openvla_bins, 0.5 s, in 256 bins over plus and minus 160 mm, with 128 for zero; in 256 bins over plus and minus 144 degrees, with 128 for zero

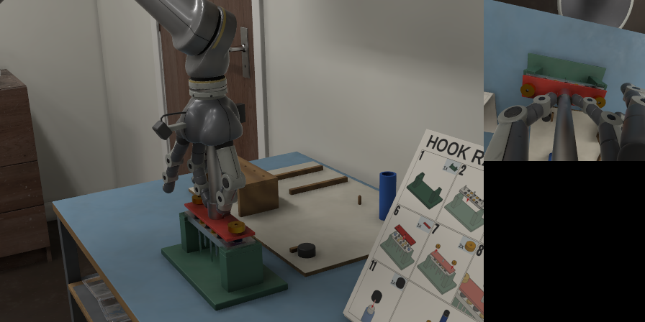R -44 62 1139, 5 95 31, -57 -23 79, 24, tips 0 -25 176, 30 107 170, 0 22 178, -30 108 170. Base. Camera 540, -5 -95 -31

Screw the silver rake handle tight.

128 128 128 129 144 133 16 128 128 128 128 123 131 128 128 128 128 122 131 128 128 128
